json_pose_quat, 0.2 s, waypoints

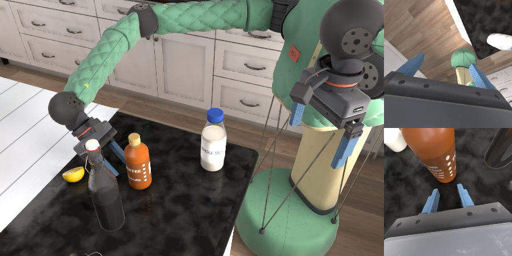R 830 129 35, -45 49 -74, 74 68 0, 44. L 506 461 308, 0 0 -100, 0 -100 0, 110. Camera 881 779 705, -29 -70 -65, -93 38 1
{"right": {"position": [0.830, 0.129, 0.035], "rotation": [0.328, -0.375, -0.855, -0.145], "gripper": 0.044}, "left": {"position": [0.506, 0.461, 0.308], "rotation": [0.001, 1.000, 0.000, -0.001], "gripper": 0.110}}

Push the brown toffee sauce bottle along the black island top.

{"right": {"position": [0.816, 0.144, 0.027]}, "left": {"position": [0.506, 0.462, 0.307], "rotation": [0.000, 1.000, 0.000, 0.000]}}
